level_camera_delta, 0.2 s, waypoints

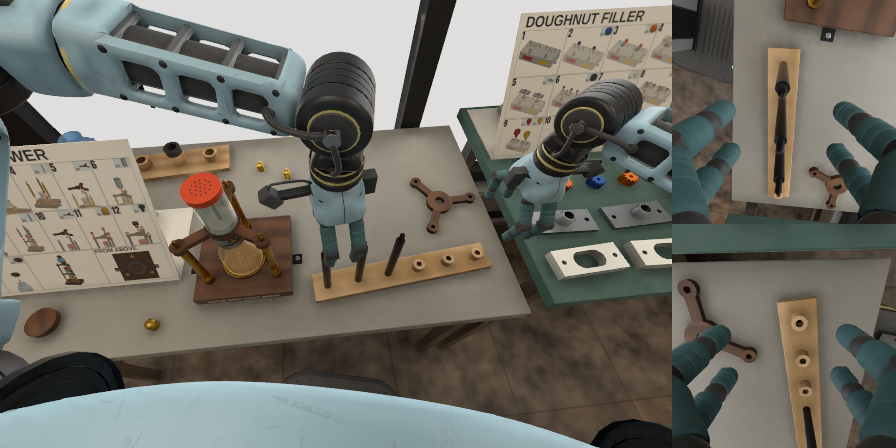R 321 466 310, 0 100 0, 9 0 -100, 75, tips 19 -46 131, 19 45 131, -19 46 131, -19 -46 131. L -2 393 226, -1 100 -1, -23 0 97, 69, tips 18 43 131, 19 -43 131, -19 -43 131, -19 43 131. Base. Camera 619, 0 85 52, 100 0 0

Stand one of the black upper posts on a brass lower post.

R499500500500500500501t500500500i500501500m500500500r500500500 L502518498500500499501t500501500i500499500m500500500r500500500 B500499500
